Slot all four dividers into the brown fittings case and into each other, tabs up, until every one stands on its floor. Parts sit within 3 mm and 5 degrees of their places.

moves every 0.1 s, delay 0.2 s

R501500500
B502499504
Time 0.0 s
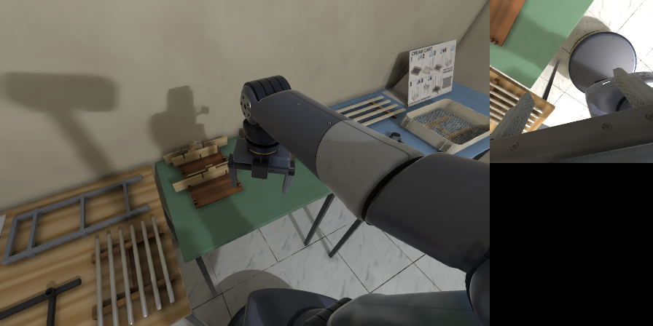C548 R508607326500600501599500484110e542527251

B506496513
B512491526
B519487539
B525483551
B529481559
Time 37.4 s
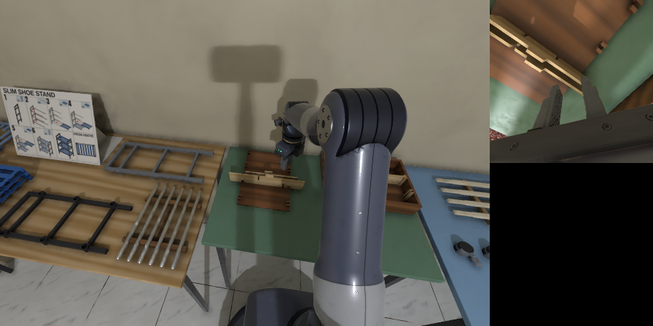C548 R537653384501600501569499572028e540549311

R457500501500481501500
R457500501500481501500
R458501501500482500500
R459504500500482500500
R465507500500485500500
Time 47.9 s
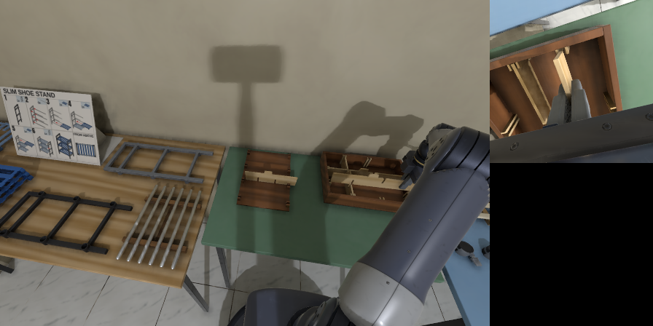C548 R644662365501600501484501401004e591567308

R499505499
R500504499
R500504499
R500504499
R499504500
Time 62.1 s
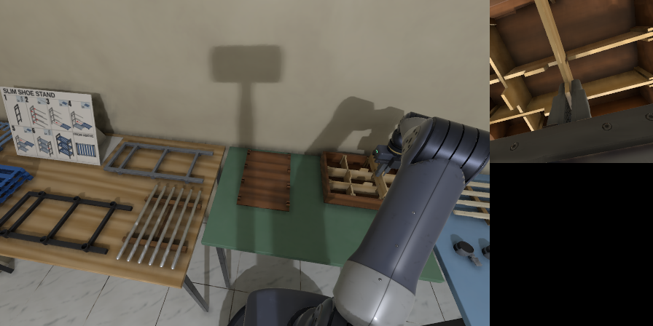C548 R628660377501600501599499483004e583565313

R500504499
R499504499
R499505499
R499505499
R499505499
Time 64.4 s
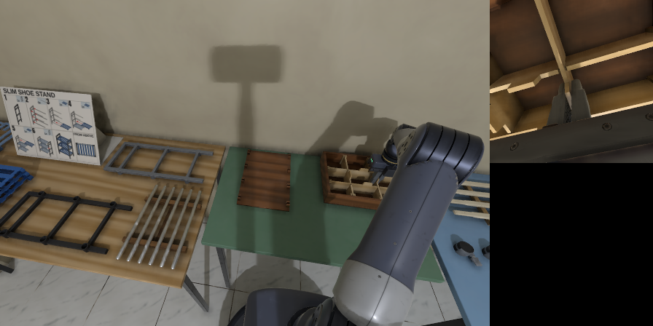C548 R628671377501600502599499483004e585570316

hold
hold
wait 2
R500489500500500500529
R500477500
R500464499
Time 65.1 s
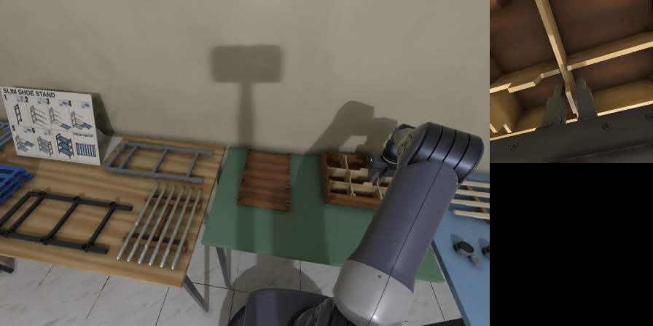C548 R628671377501600501599499483017e585570316

R499455498
R496450494
R493450489
R489455484
R487460481
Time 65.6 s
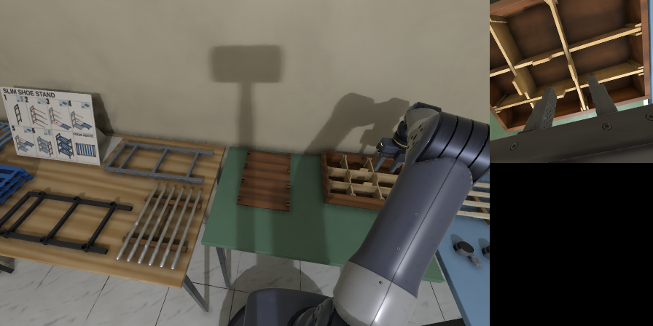C548 R627648376501600502599499483044e581561310

R487468481
R489477483
R491484486
R494489490
R497494494
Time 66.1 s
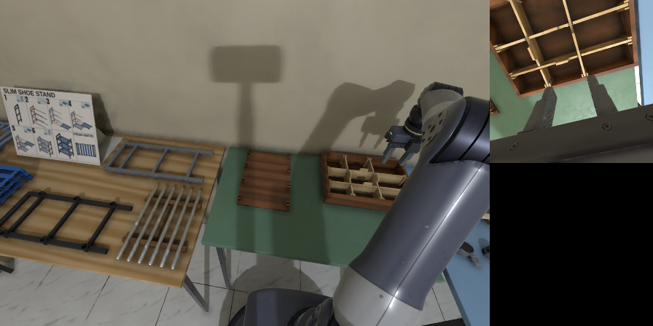C548 R620631367501600502599499483044e574548300

hold
hold
hold
hold
hold
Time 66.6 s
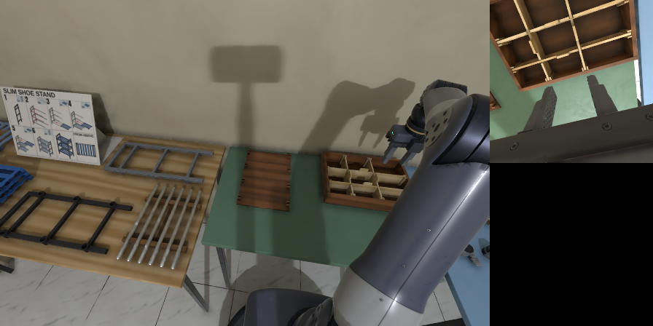C548 R619629365501600501599499483044e572546297

hold
hold
hold
hold
hold
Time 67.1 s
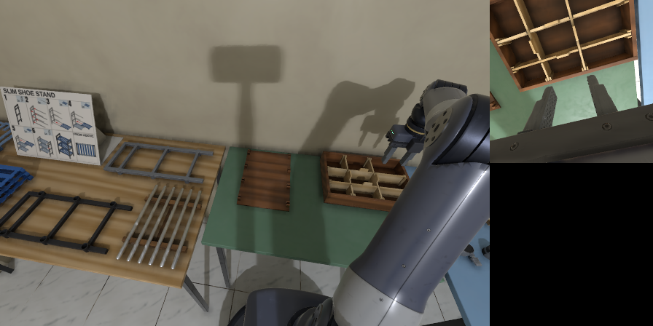C548 R619629365501600501599499483044e572546297

hold
hold
R499499499
done
